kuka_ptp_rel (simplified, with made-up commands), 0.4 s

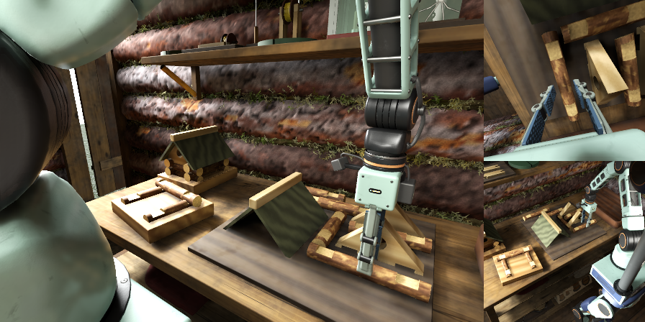R joints 29 44 12 103 -14 34 -97, 495 -168 65, 0 0 -100, 100 -3 0, 45. Torso joints 403. Base. Camera 3 -214 391, 78 55 -29, 57 -82 -1

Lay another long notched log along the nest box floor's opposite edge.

PTP_REL {A1 -0.49, A2 2.39, A3 -0.64, A4 -0.37, A5 -0.64, A6 -2.05, A7 0.50}
